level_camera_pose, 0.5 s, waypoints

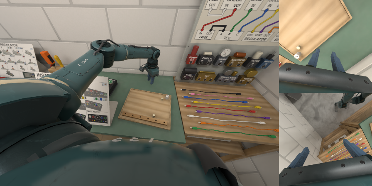R 553 134 -81, 0 100 0, -86 0 52, 110. L 81 458 550, 0 100 1, -38 -1 93, 37. Base. Head 31 47. Camera 572, 0 73 68, 100 0 0
R638533230500600500414500552110 L520615387500600501462499593037 B500500500 E500500

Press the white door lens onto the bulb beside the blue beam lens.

L551625368500600501415499553037 E499500
